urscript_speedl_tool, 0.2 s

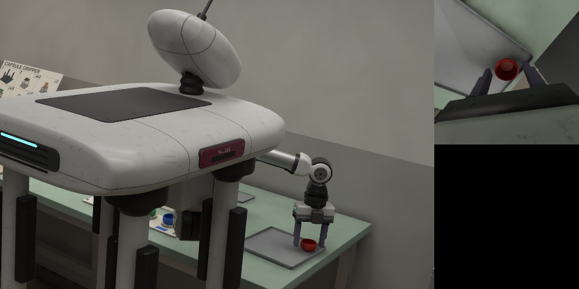R 343 720 1668, 0 100 0, 99 0 14, 66. Base. Camera 1610, 3 26 97, 100 -10 0

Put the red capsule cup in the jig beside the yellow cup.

speedl(in_tool([0.000, 0.000, 0.000, 0.00, 0.00, 0.00]), a=5)
rq_move(156)
set_base([0.000, 0.000, 0.00])
